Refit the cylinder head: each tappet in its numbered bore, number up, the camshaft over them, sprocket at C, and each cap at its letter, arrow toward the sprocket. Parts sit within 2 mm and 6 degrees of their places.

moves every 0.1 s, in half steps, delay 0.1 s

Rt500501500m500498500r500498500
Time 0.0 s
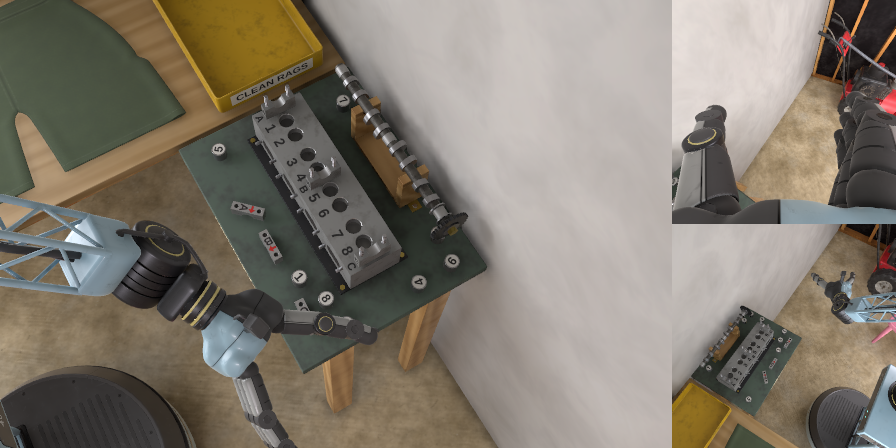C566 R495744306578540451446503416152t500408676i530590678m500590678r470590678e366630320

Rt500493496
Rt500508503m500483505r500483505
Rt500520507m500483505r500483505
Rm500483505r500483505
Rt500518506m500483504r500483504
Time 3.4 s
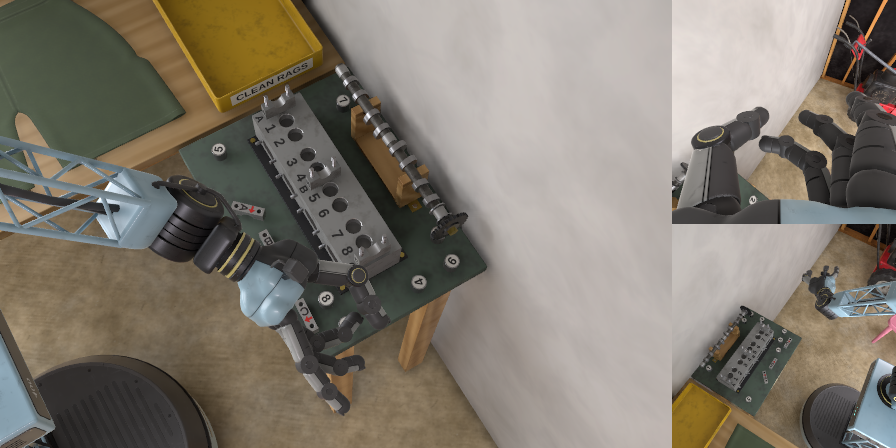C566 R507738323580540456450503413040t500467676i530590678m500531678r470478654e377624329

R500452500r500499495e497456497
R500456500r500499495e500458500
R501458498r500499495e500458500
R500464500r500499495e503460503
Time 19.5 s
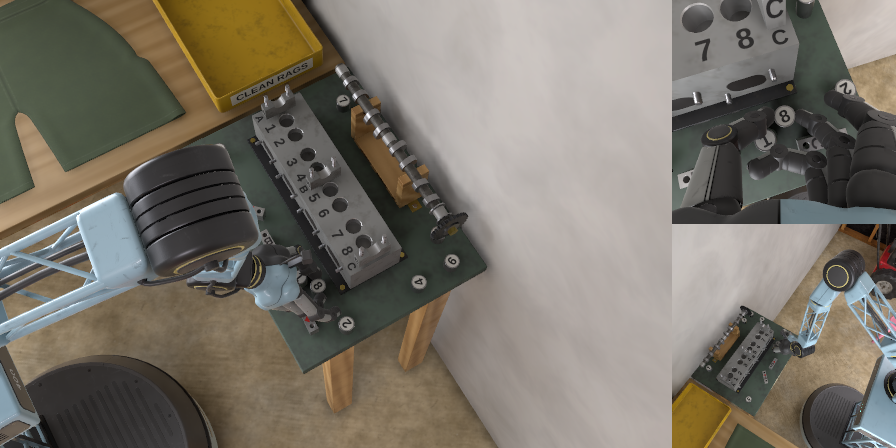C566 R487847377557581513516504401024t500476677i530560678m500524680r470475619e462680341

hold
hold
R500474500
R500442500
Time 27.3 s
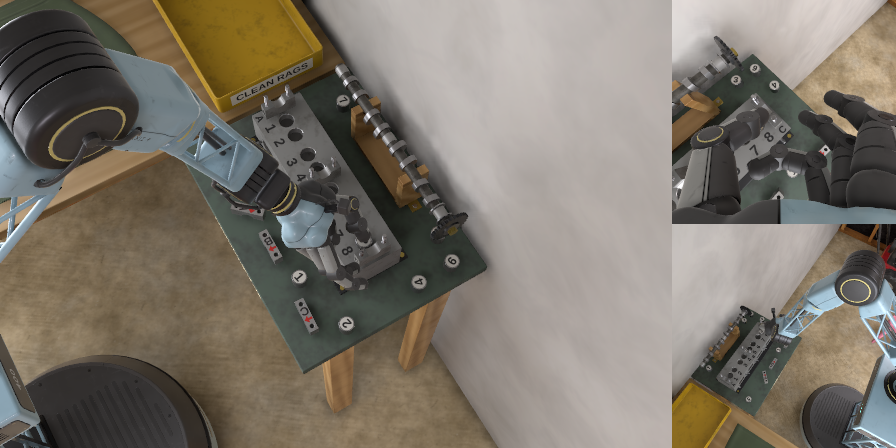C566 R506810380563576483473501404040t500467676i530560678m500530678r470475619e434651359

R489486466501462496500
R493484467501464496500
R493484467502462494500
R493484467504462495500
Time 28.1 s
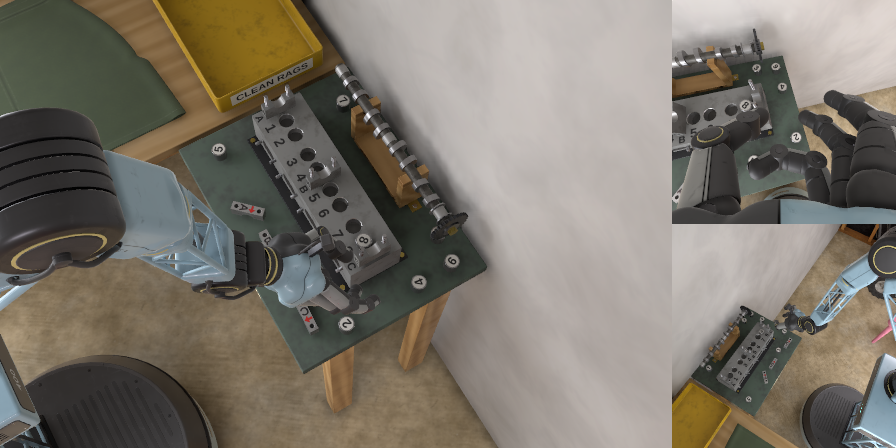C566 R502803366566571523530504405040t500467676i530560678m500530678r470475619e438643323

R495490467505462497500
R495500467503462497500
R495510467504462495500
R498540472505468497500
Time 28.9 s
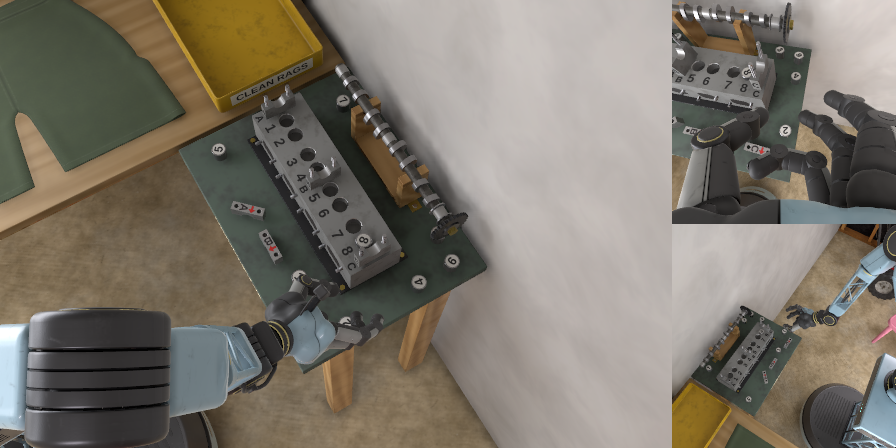C566 R500821357555567550564505423040t500467676i530560678m500530678r470475619e454662293

R501598498e558594503
R501578498e543576504
R500556500500500500500e530554505
R498528501
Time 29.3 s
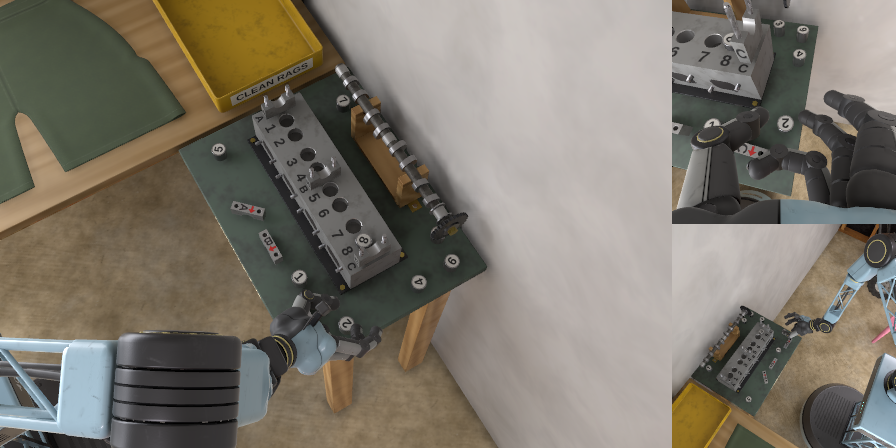C566 R500837357555567550563505423040t500467676i530560678m500530678r470475619e462677293

R500510500
hold
hold
R500516500
R502534499
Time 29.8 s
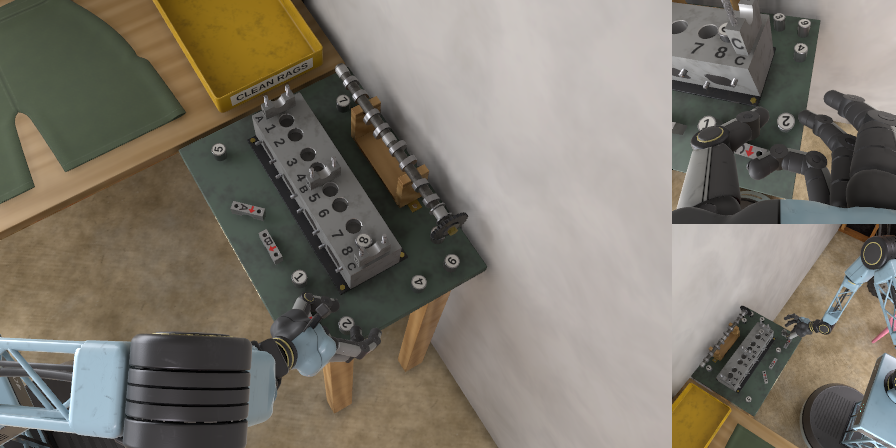C566 R500839357555567550564505423040t500467676i530560678m500530678r470475619e464680294

R504542499
R502536499
R500520500501500498500
R500508500
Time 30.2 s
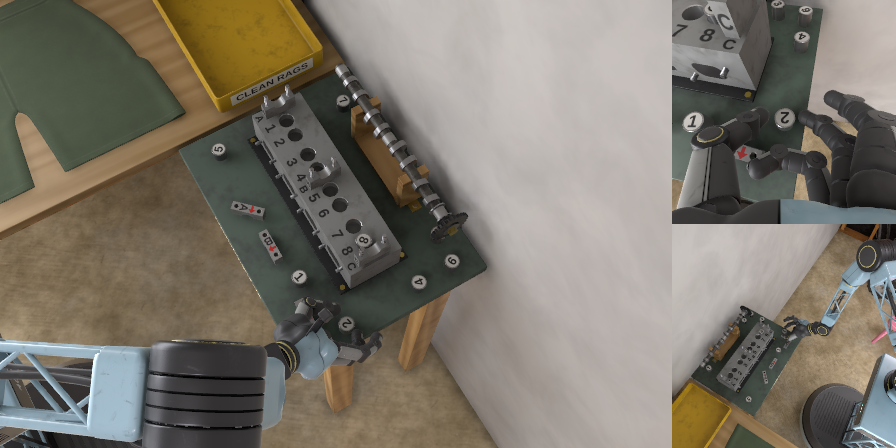C566 R501847357555567550564505423040t500467676i530560678m500530678r470475619e468689293

hold
hold
Rt500510500m500490500
hold
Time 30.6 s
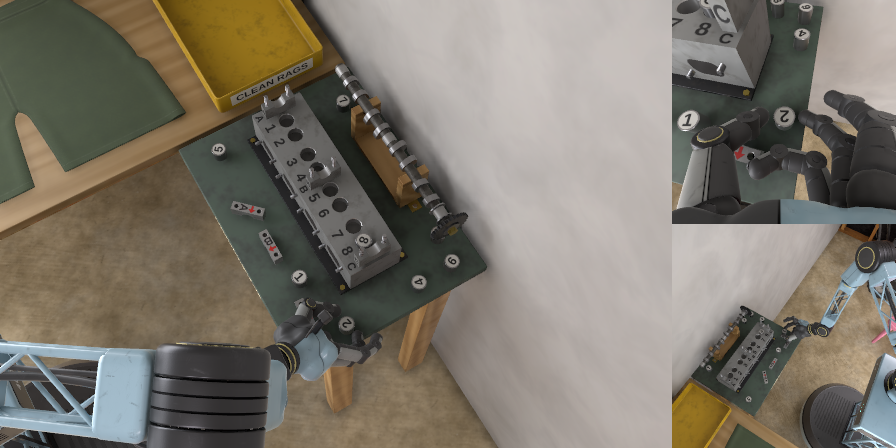C566 R501847357555566550564505423040t500467676i530560678m500530678r470475619e468689293

hold
Rt500505500m500494499
Rt500507499m500492498
Rt500510499m500488497
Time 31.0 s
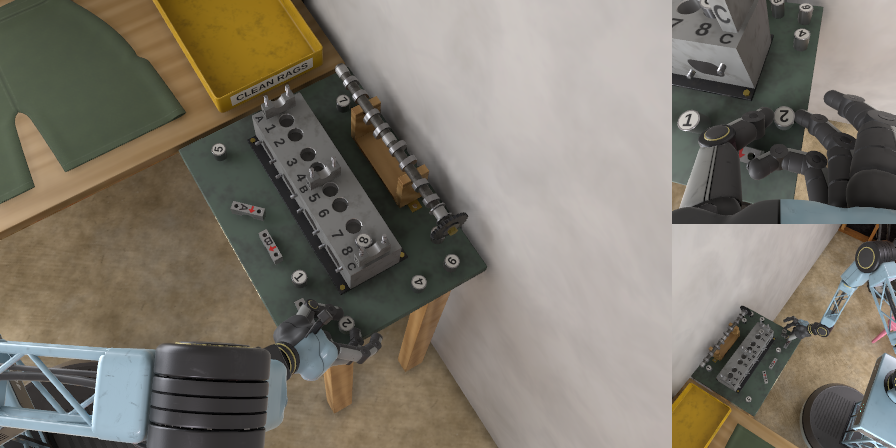C566 R501847357555566550564505423026t500475677i530560678m500524679r470475619e468689293

Rt500512498m500486496
Rt500513497m500485495
Rt500514495
Rt500514494
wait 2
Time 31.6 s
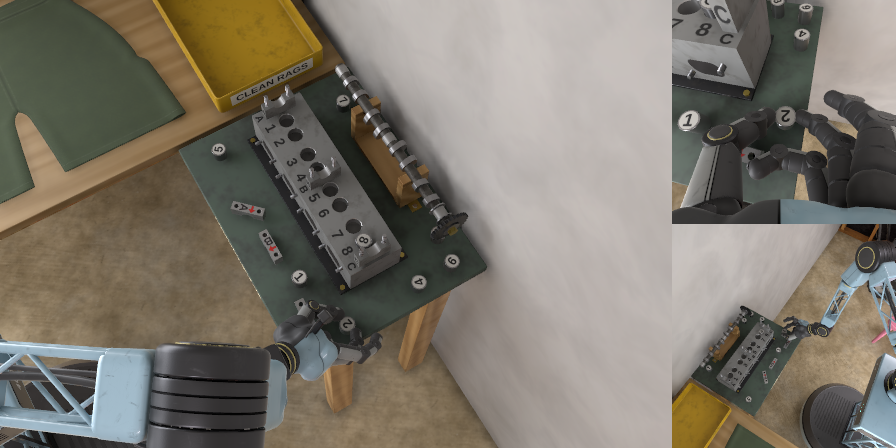C566 R501847357555566550564505423024t500477677i530560678m500525679r470475619e468689293

R500470500
R500438500
R499406502
R496394505
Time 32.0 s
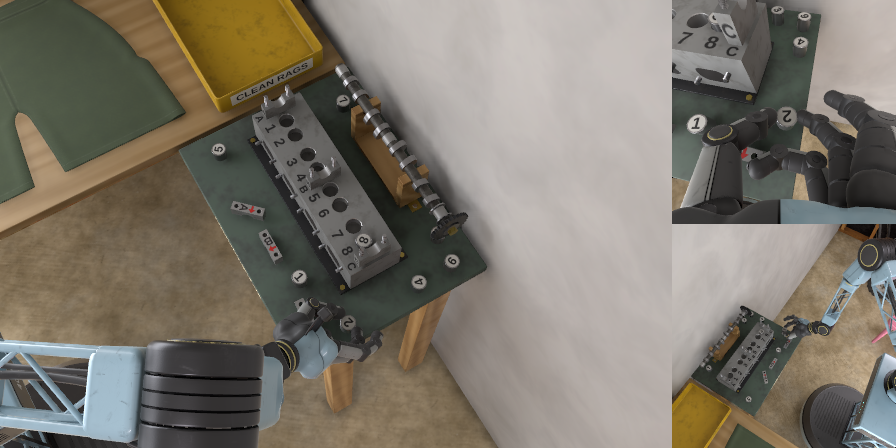C566 R501839357556566550563505423024t500479676i530560678m500527680r470475619e463678293

R493396529e447400524
R485412556500498500500e454416549
R477440585499496498500
R475462599499496498500
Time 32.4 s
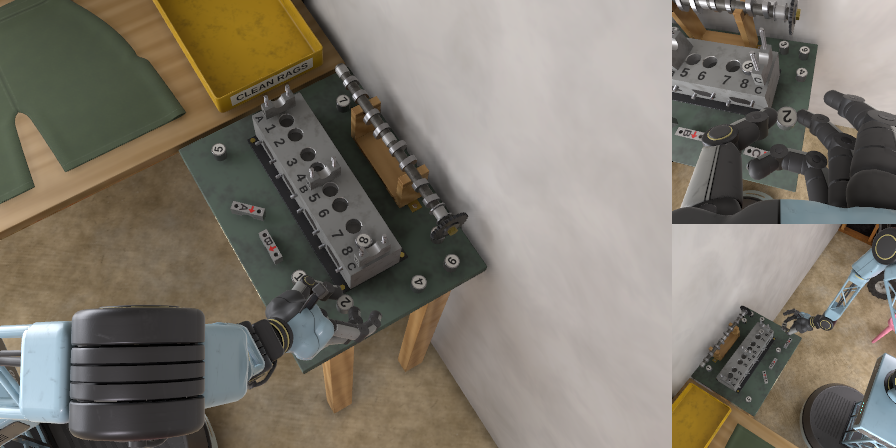C566 R499819365555566550564505423024t500479675i530560678m500527680r470475619e453660302

R472474607499496498500
R472476608500496500500
R469476610500494500500
R472474608499494498500
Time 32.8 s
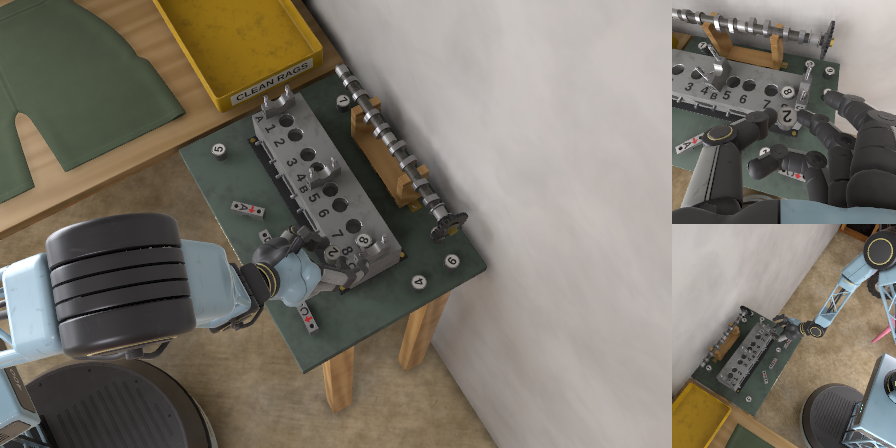C566 R493813387554566552566504425024t500479675i530560678m500527680r470475619e451656319

R472476608
R472476608499496498500e469482589
R470476608e466482586
R470474606498496499500e463484581
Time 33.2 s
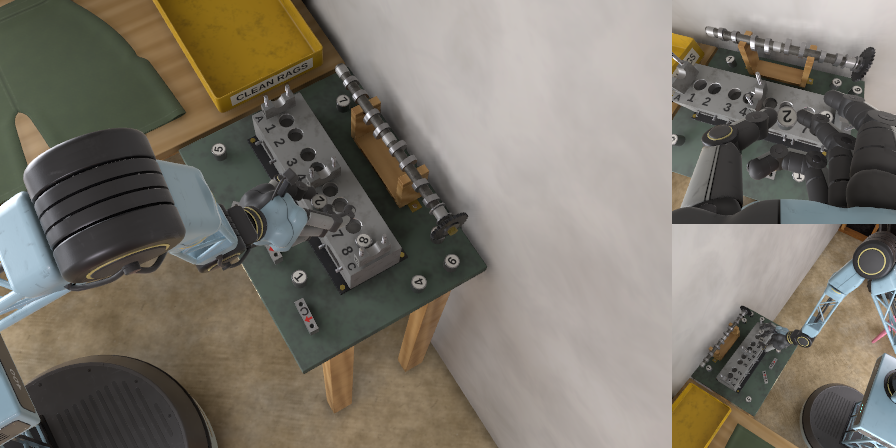C566 R487809410553566553569502428024t500479675i530560678m500527680r470475619e445653337

R470476606498496499500e463486576
R472476607499494498500e461488574
R472476608
R470482606500496500500
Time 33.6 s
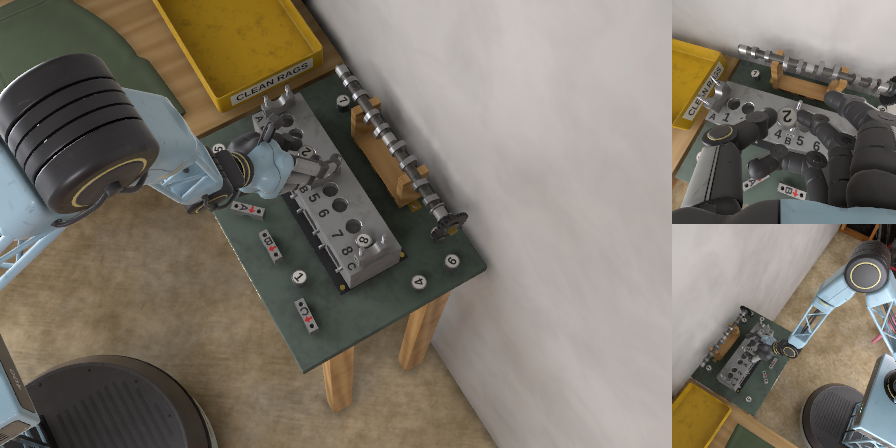C566 R481804432552566554571500430024t500479675i530560678m500527680r470475619e437650353

R474512594500496500500
R480546575499496498500
R489578545
R495590515
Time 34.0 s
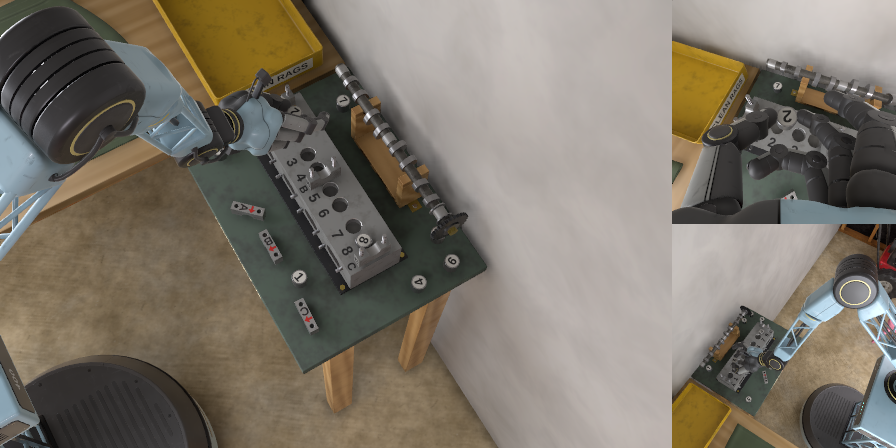C566 R476807449551566555573500432024t500479675i530560678m500527680r470475619e435655364

R501580498502500501500
R503556497
R501530498
hold
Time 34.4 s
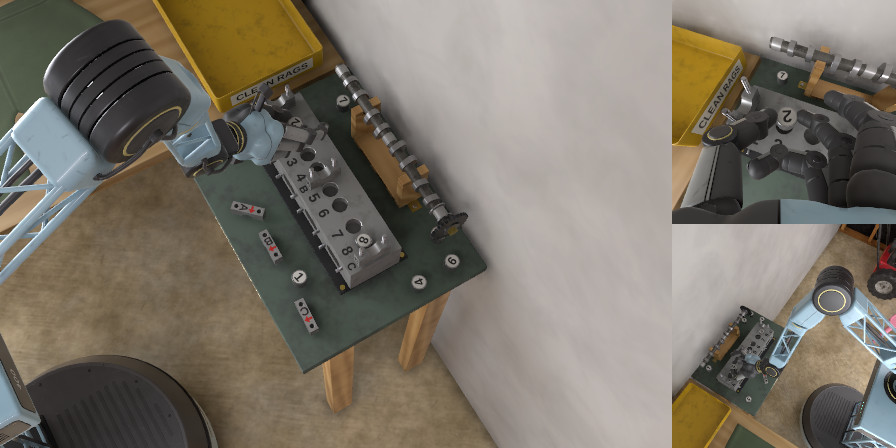C566 R476823452551566555573500432024t500479675i530560678m500527680r470475619e444670371

hold
hold
R498500499
R498504499498500499500
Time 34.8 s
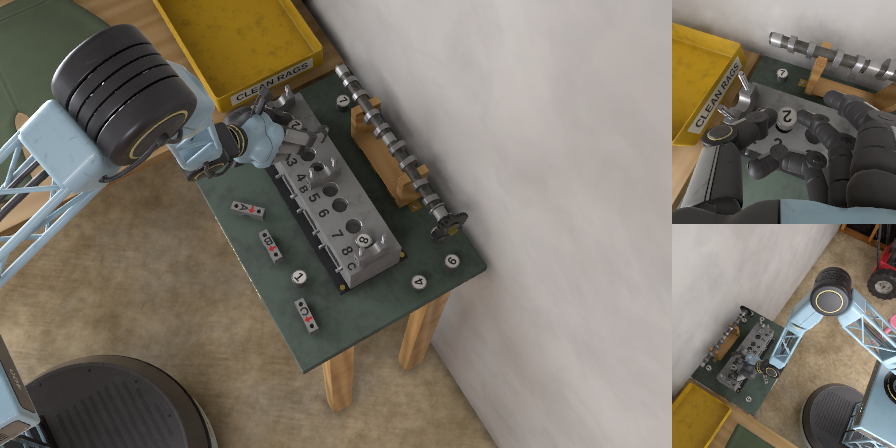C566 R476824451551566555573500432024t500479675i530560678m500527680r470475619e444670370

R498508499
R498508499499500498500
R498508499499500498500
R498508499
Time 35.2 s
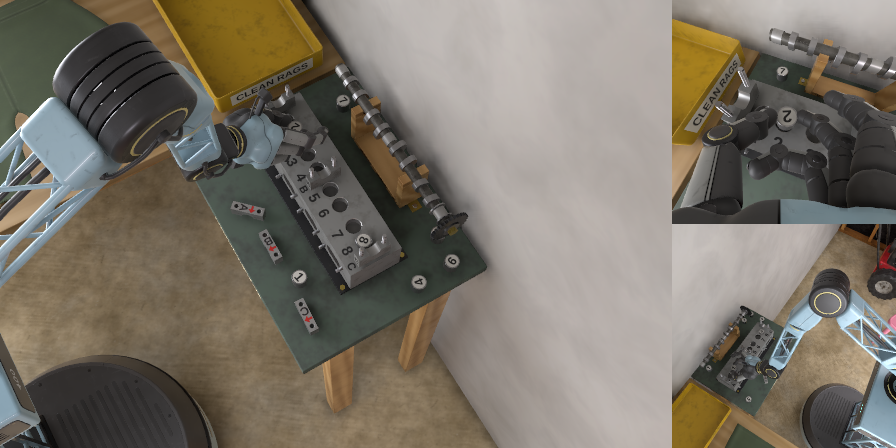C566 R476826451552566554573498432024t500479675i530560678m500527680r470475619e444672372

R498506499
R498504499
R498504499
R500506500
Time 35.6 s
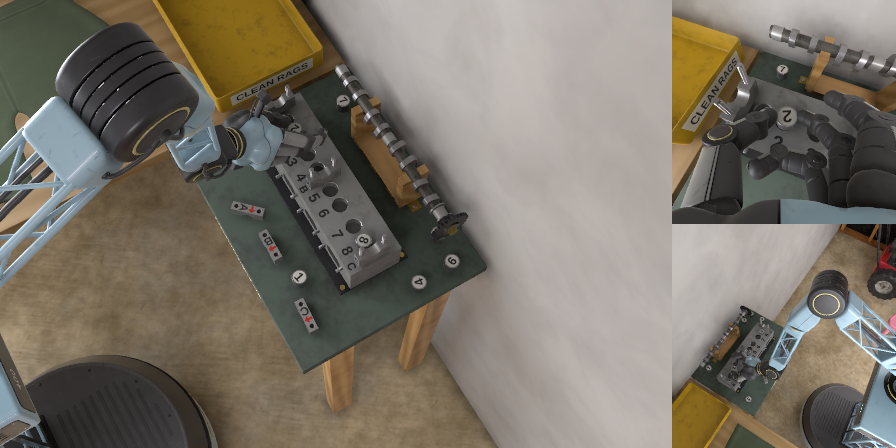C566 R475827451552566554573498432024t500479675i530560678m500527680r470475619e444672373

R500506500
hold
R500500500
hold
hold
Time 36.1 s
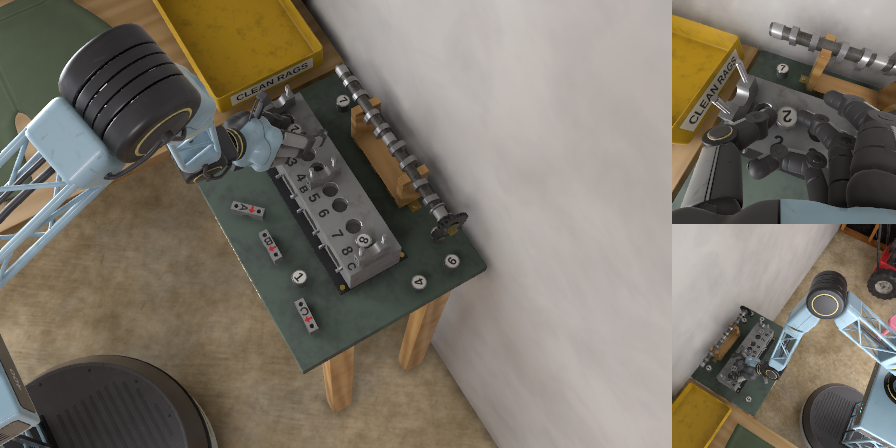C566 R475828451552566554573498432024t500479675i530560678m500527680r470475619e444674373

Rt500489500m500503500
Rt500485499m500504500
Rm500506500
Rt500488499
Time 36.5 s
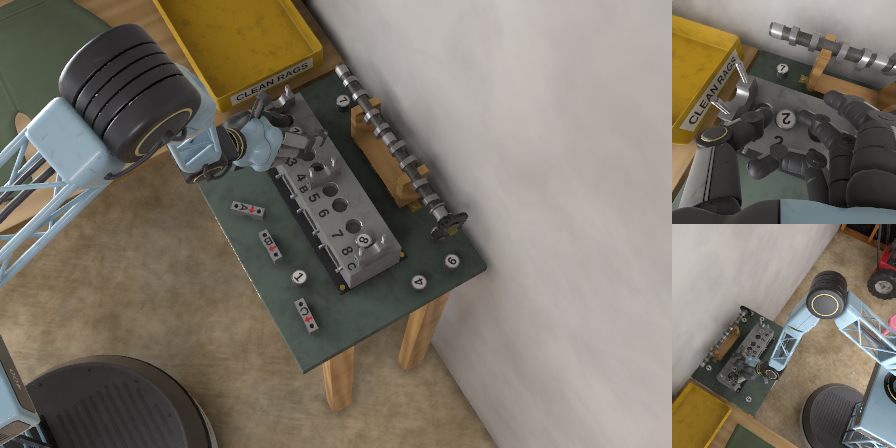C566 R476828451552566554573498432035t500470675i530560678m500529680r470475619e444674373

Rt500497500m500501499
Rt500501501m500499499
Rt500503501
Rt500503501m500499499
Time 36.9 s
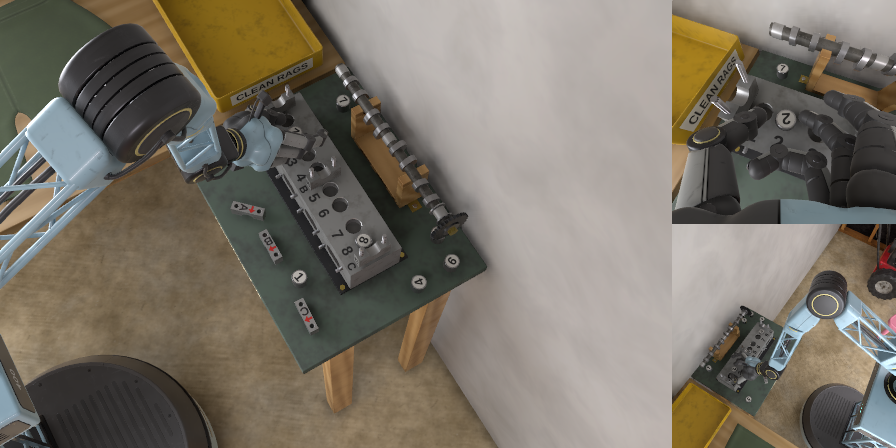C566 R475828451552566554573498432042t500466675i530560678m500531679r470475619e444674373

hold
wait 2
R500474500
R499444498
R499416489e462424474
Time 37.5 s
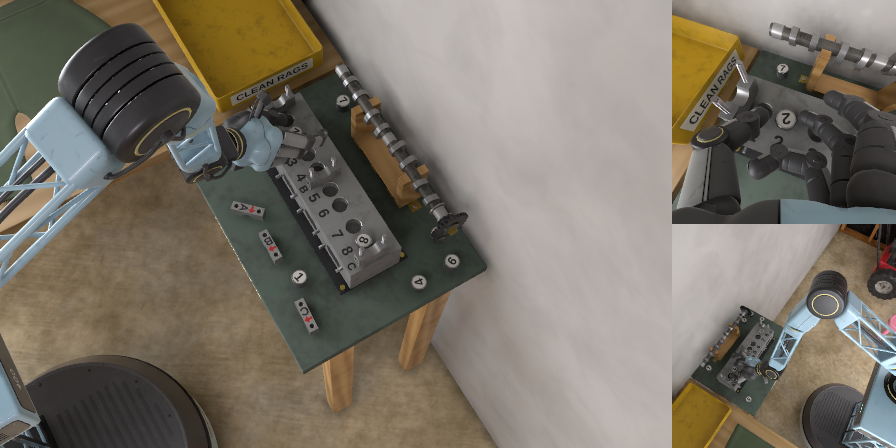C566 R476826451552566554573498432039t500467676i530560678m500530678r470475619e444672372

R501412475e460416461
R503434447499498504500
R504464416498498506500
R508488398498498506500
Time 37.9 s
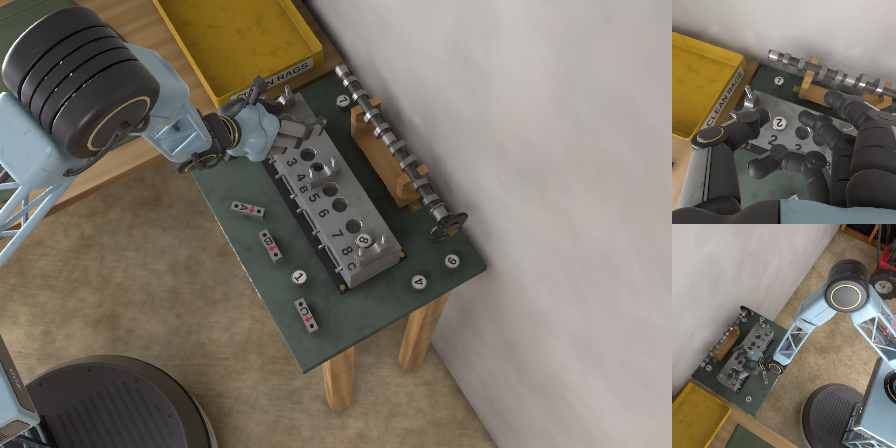C566 R475810446551567554574498432039t500467676i530560678m500530678r470475619e437657364

R506504395498498506500
R504510395498498506500
R504512395498498506500
R507510393498498506500
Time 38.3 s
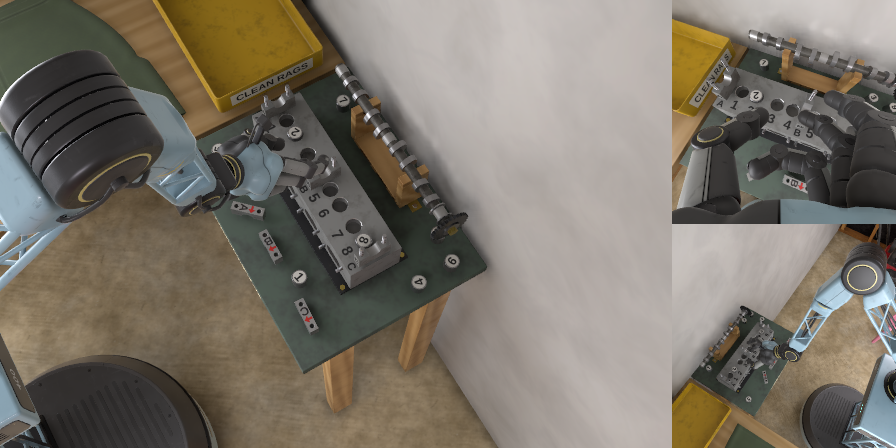C566 R476810422548569554575501433039t500467676i530560678m500530678r470475619e443652343

R506510395498498506500
R506508395498498506500e516494413
R504510395498498506500e514496412
R506516397498498506500e516504411
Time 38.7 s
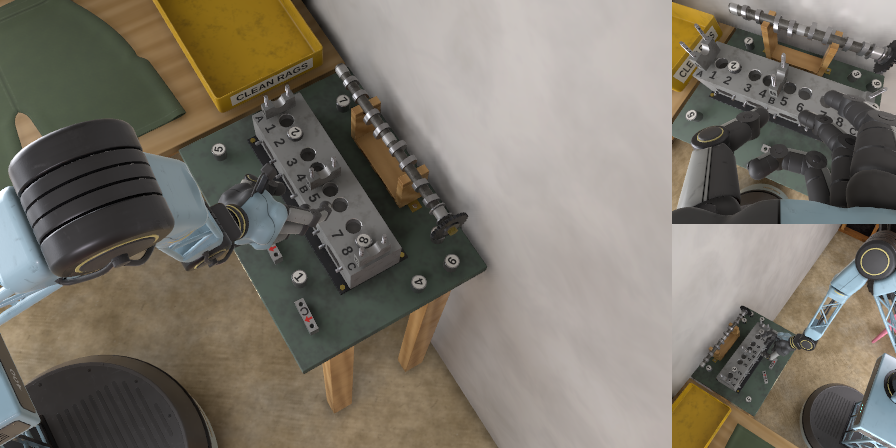C566 R478811400544572554575503434039t500467676i530560678m500530678r470475619e446651325

R504530403498498506500e521518415
R505556426498498506500e537546438
R502580452e554572466
R502592478e561586493
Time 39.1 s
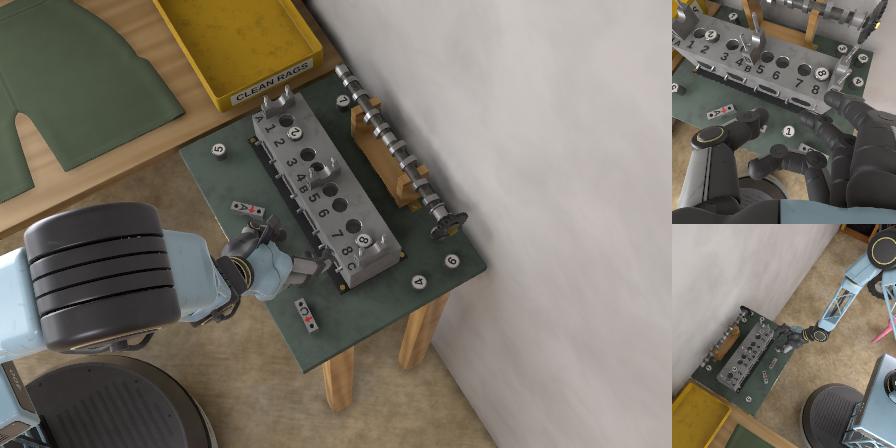C566 R478818383541574554576505435039t500467676i530560678m500530678r470475619e451656313

R500588492e555586510
R498570499
R499550502
R500526500
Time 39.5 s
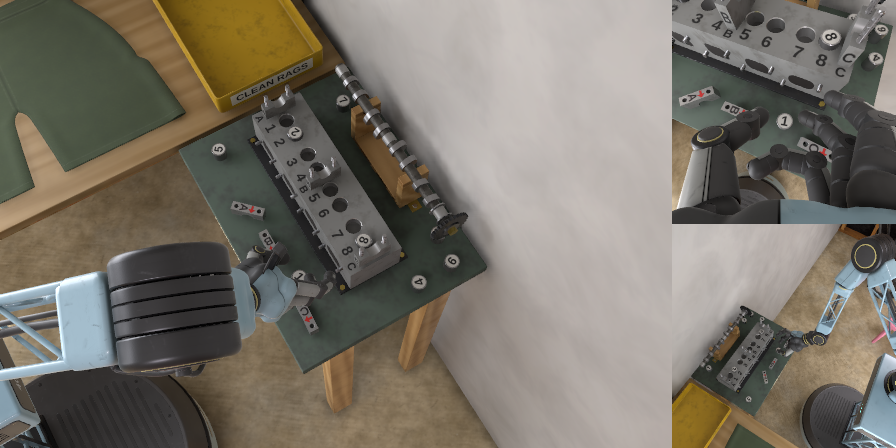C566 R478837380540574554576505435039t500467676i530560678m500530678r470475619e463675313

hold
hold
hold
R499518502
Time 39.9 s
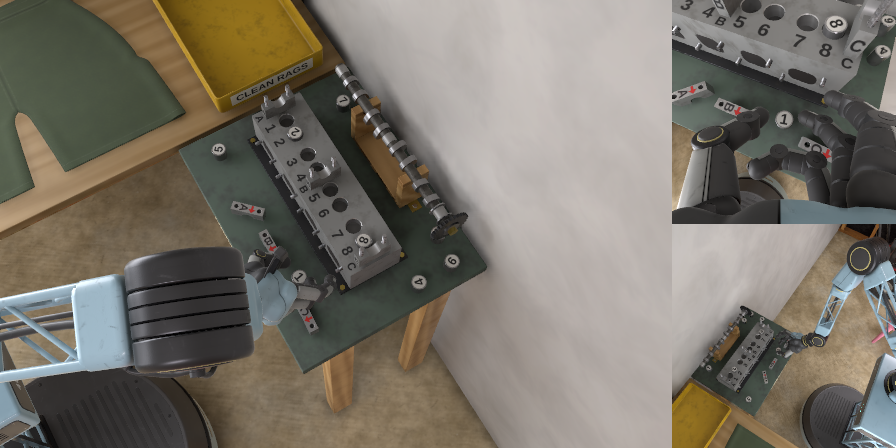C566 R478839380541574553576505435039t500467676i530560678m500530678r470475619e464676313

R499534502
R499542502
R499536502
R499520502
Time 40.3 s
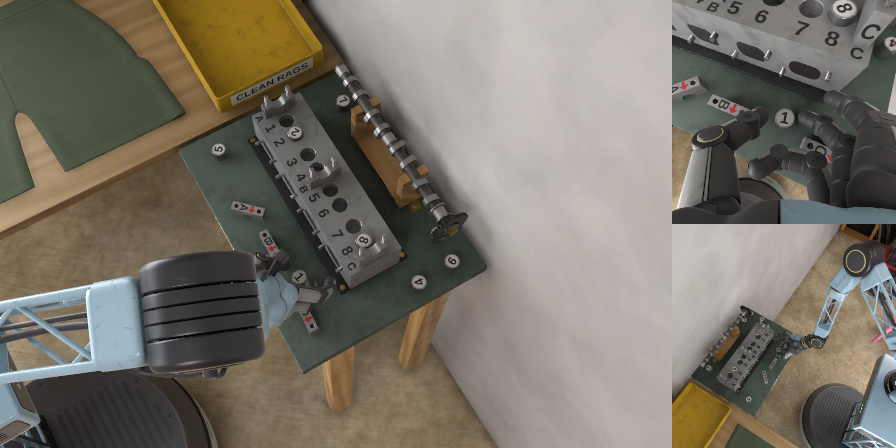C566 R478846380541574553576505435039t500467676i530560678m500530678r470475619e467684314

hold
hold
hold
Rt500510500m500490500
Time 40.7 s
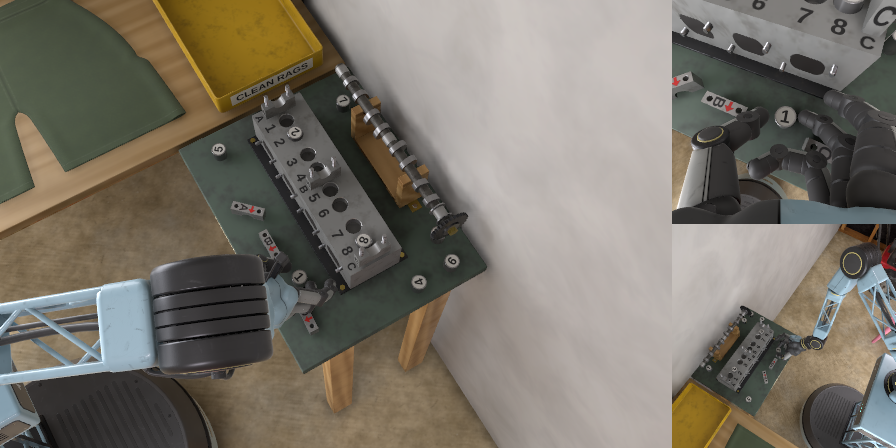C566 R478847380541574553576505435039t500467676i530560678m500530678r470475619e468685314

hold
R500500500m500492500
Rt500505500m500494500
Rt500507499m500492498
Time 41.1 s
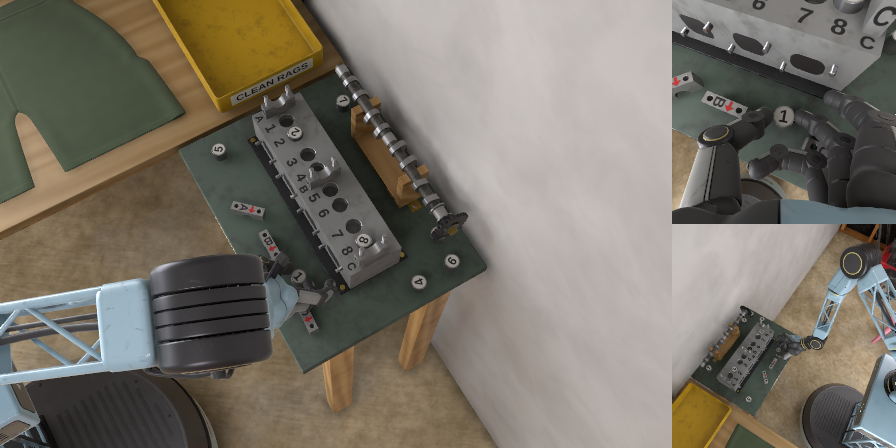C566 R478847380541574553576505435026t500474676i530560678m500524679r470475619e468685314

Rt500509499m500489498
Rt500512498m500486496
Rt500513497m500485495
Rt500514495
Rt500514494
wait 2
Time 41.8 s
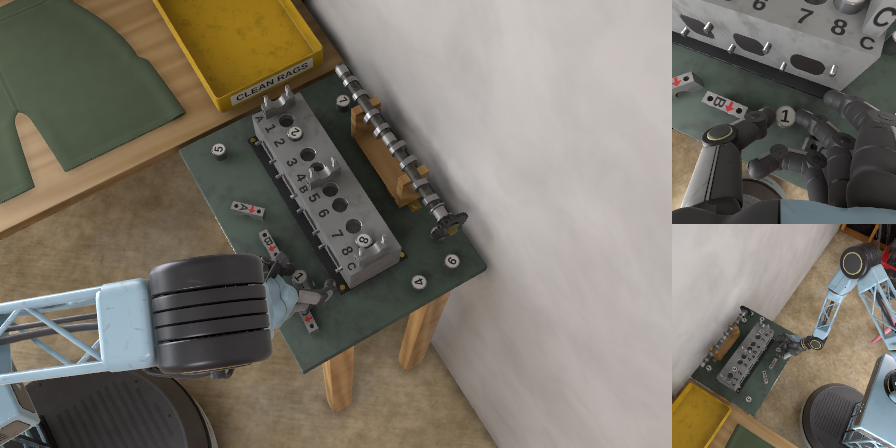C566 R478847380541574553576505435024t500478676i530560678m500525680r470475619e468685314

R501474498
R500444500
R500416506502496499500
R497406516507492496500e458420479
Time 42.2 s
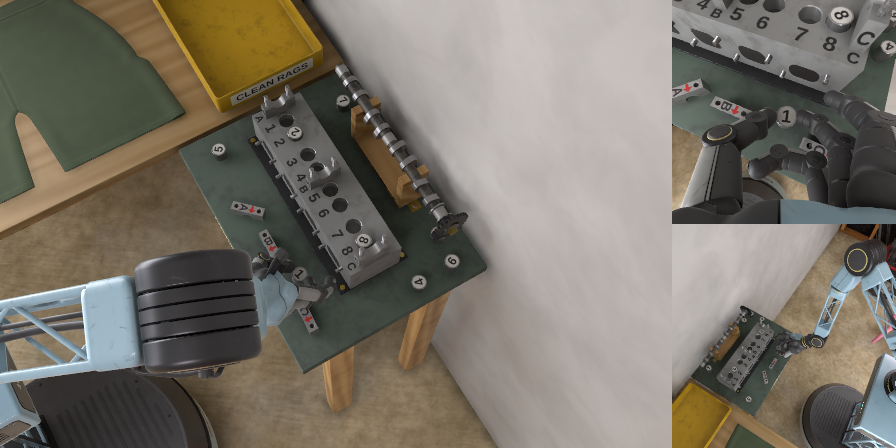C566 R478840380541574554576505435024t500479676i530560678m500526680r470475619e465679313

R498416533513486491500e470448468
R496438547519478487500e491488460
R496462555521474485500
R497476558524474484500
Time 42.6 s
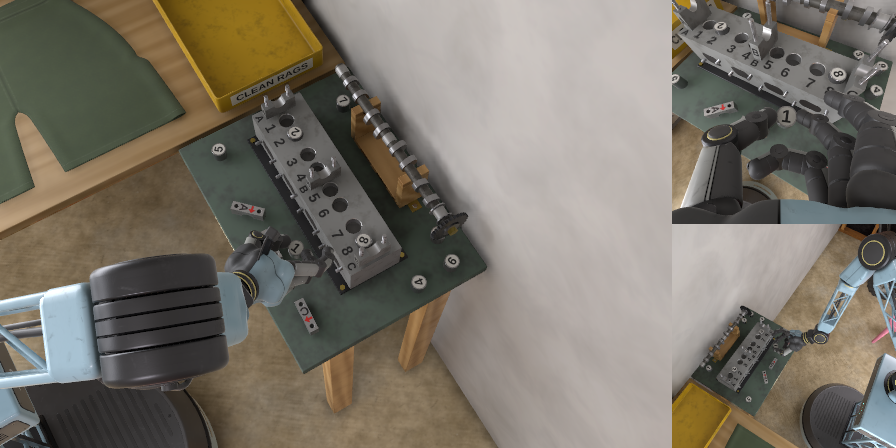C566 R478823390538564567585505448024t500479676i530560678m500526680r470475619e460669306

R497482560523472486500
R496480561523472486500
R498480564520470487500
R496480570517468491500
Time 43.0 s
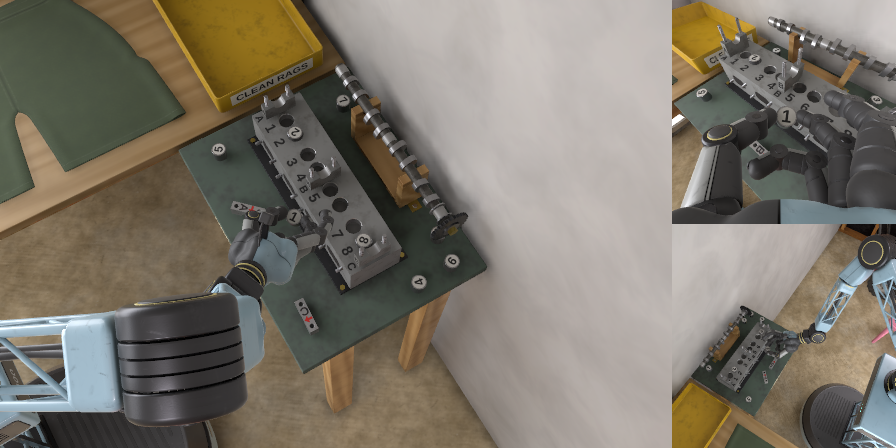C566 R477818403529549582594502466024t500479675i530560678m500526680r470475619e464678300

R497478574514466494500
R495476578510464495500e510522503
R497472580505462497500e505510518
R499472581501462498500e502498534
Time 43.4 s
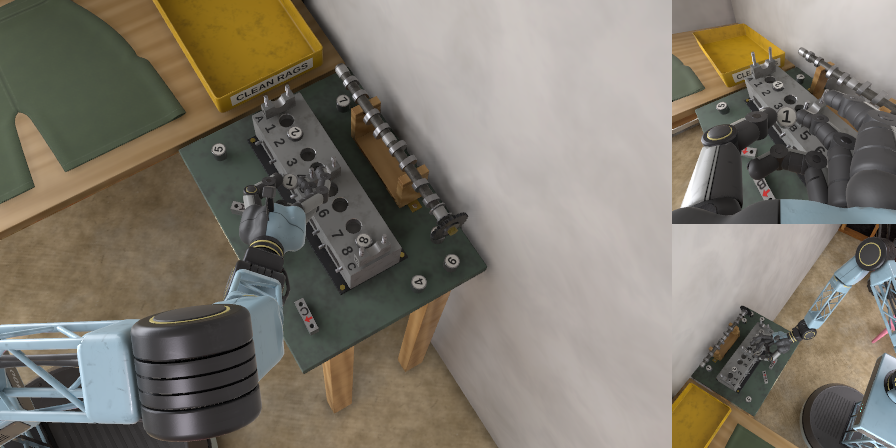C566 R475813420508543590600500491024t500479675i530560678m500526680r470475619e466682301

R500474577492464498500e497484553
R497472579489466497500
R498472577485468495500
R497474572481470494500
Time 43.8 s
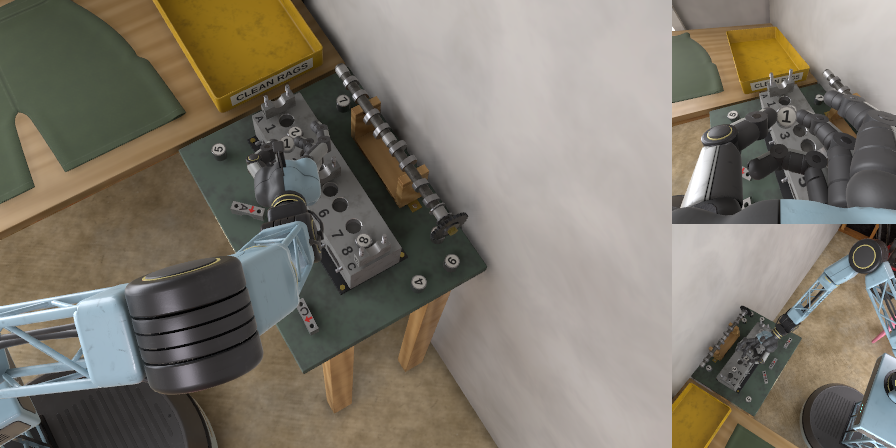C566 R474808434489548587599499513024t500479675i530560678m500526680r470475619e465678310

R497474566479472492500e460448613
R497476560478474491500e458456604
R498480556478476491500
R498486556478478491500
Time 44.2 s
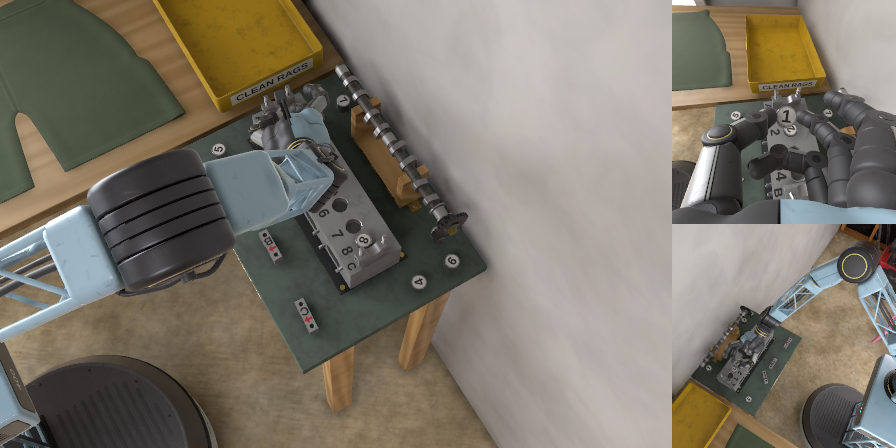C566 R474803448474562573593497536024t500479675i530560678m500526680r470475619e455666339

R496508555478478491500
R497540551479480492500
R500568535485486493500e499548573
R499584516e521560535
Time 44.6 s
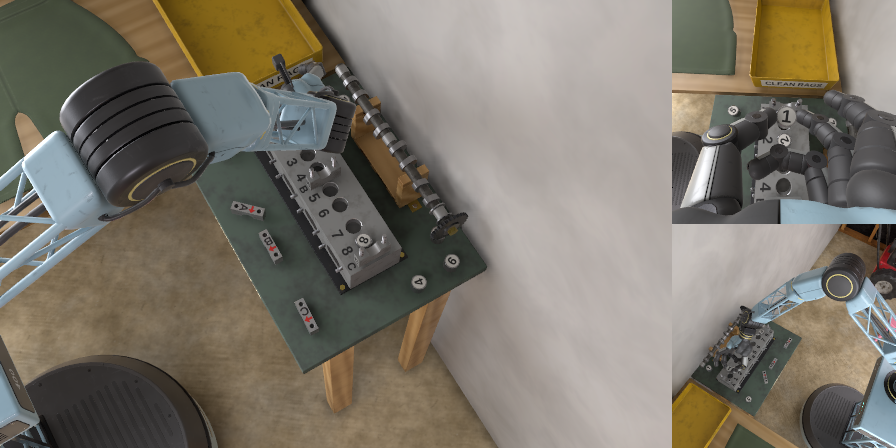C566 R473811458468573560587498549024t500479675i530560678m500526680r470475619e449670359

R499578502e528558512
R499560498e524546505
R500534500e515526500
R500512500500500500500
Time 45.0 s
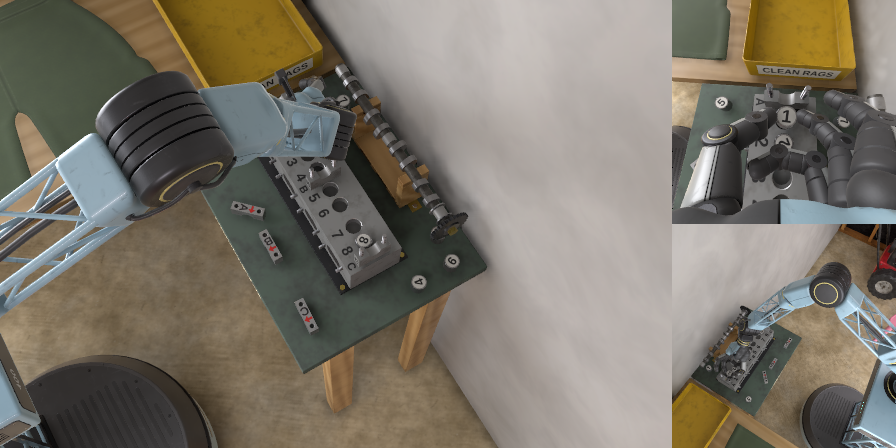C566 R473824459468574559587498550024t500479675i530560678m500526680r470475619e454679361

R501502498
hold
R498500499
R498502499
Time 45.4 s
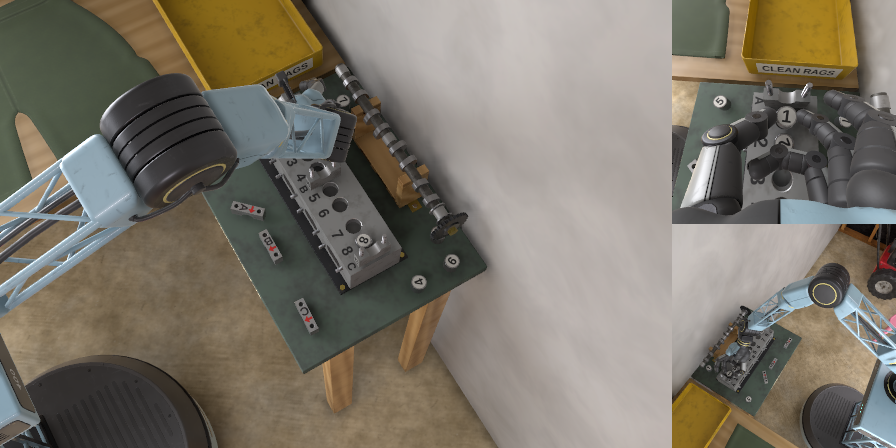C566 R473824458468574559587498550024t500479675i530560678m500526680r470475619e454680362

R498506499
R498508501
R498508501
R500506500
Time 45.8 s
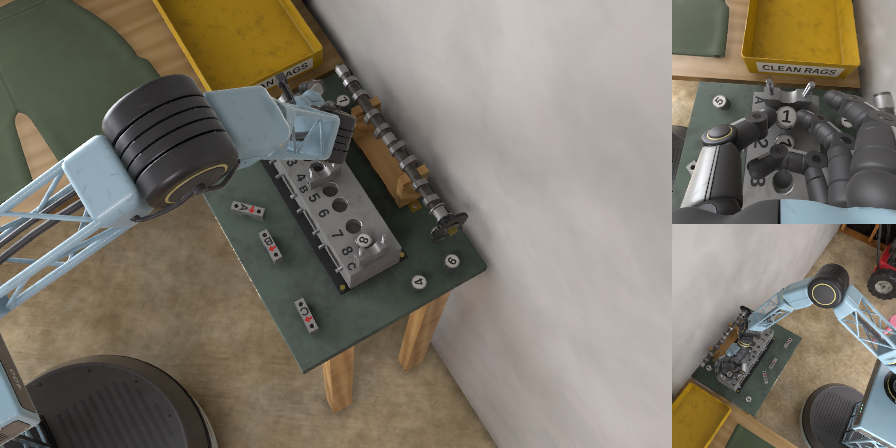C566 R472826459467574559587498550024t500479675i530560678m500526680r470475619e455681362

R500506500
R500504500
R500504500
R500500500
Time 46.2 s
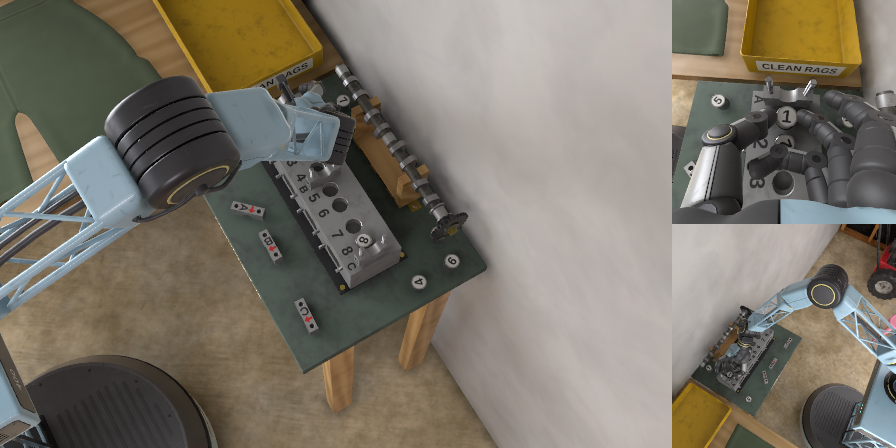C566 R472826459468574559587498550024t500479675i530560678m500526680r470475619e455682362

hold
hold
hold
hold
hold
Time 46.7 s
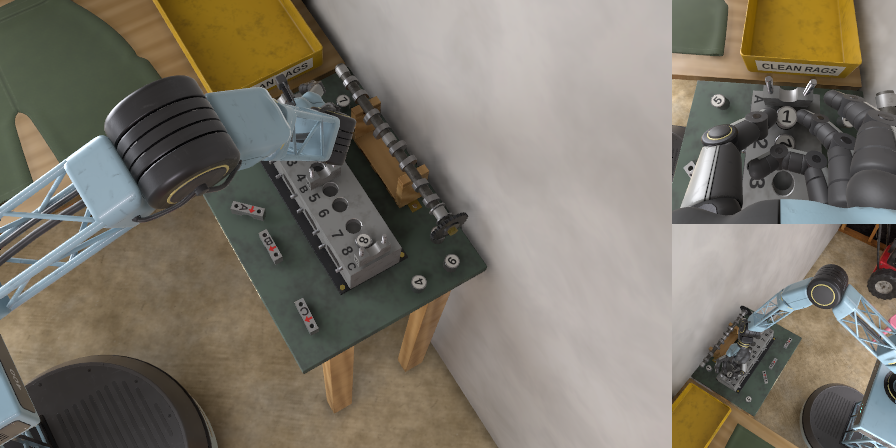C566 R472826459468574559587498550024t500479675i530560678m500526680r470475619e455682362

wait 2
R501502498
R501504498
R501504498
R500502500
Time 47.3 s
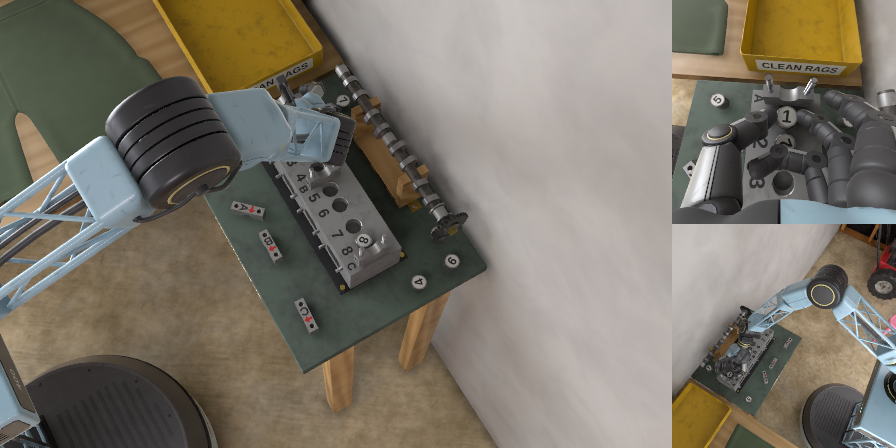C566 R473827458468574559587498550024t500479675i530560678m500526680r470475619e455682362

hold
R500500500
hold
Rt500487500m500503500
Rt500485499m500505500
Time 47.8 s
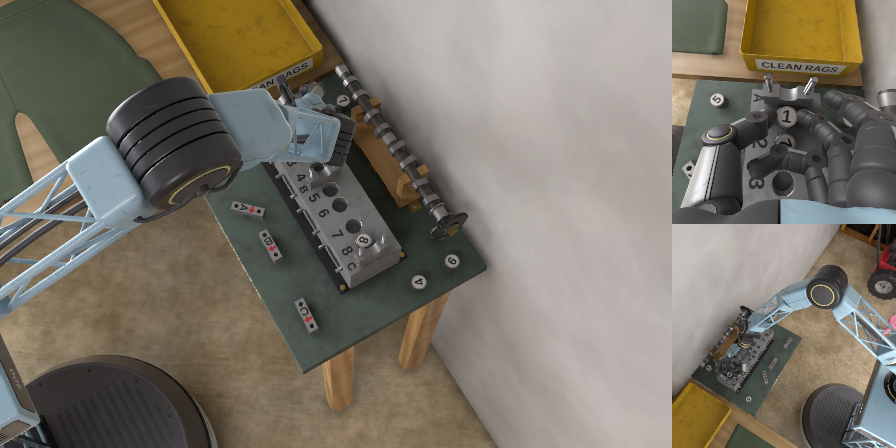C566 R473827458468574559587498550025t500478675i530560678m500526680r470475619e455682362

Rm500507500
Rt500489499m500504500
Rt500498501m500501499
Rt500501501m500499499
